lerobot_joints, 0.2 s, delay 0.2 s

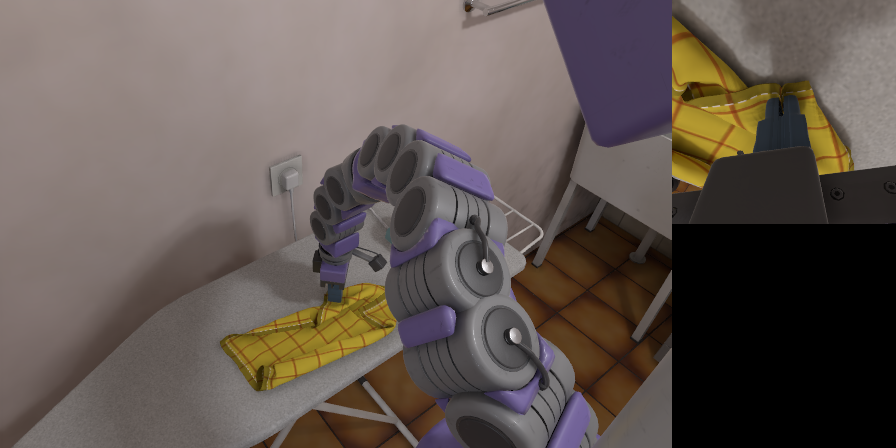R joints -17 18 28 19 -42 15 -45, 558 -98 902, -2 1 -100, 71 -70 -2, 2. Torso joints 183. Base. Camera -17 325 1782, 59 -43 -68, -58 -81 1
{"j1.pos": -17.3, "j2.pos": 18.4, "j3.pos": 27.8, "j4.pos": 19.1, "j5.pos": -41.7, "j6.pos": 14.9, "j7.pos": -45.1, "grip.pos": 2, "t1.pos": 182.8, "forward.pos": 0.0, "left.pos": 0.0, "turn_left.pos": 0.0}

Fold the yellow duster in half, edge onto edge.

{"j1.pos": -17.5, "j2.pos": 17.1, "j3.pos": 27.4, "j4.pos": 17.4, "j5.pos": -40.0, "j6.pos": 17.4, "j7.pos": -42.8, "grip.pos": 2, "t1.pos": 182.9, "forward.pos": 0.2, "left.pos": -0.1, "turn_left.pos": 0.0}
